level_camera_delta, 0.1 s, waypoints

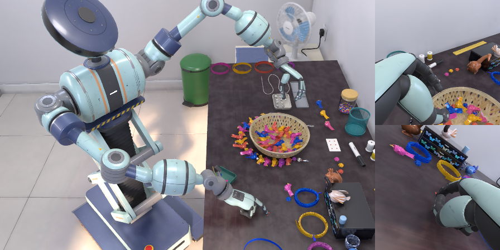R 135 1136 781, 17 98 -5, 94 -18 -29, 0, tips 33 78 94, 29 111 121, 5 40 64, -10 38 59. L 355 944 1211, -21 82 -54, -93 0 36, 31, tips 15 -24 124, 21 -70 125, 4 -71 125, -12 -70 121. Camera 1133, -5 66 75, 100 8 0

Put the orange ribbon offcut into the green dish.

R500502500500500500500t500500500i500500500m500500500r500500500 L500500499500501500500t500500501i500500500m500500500r500500500
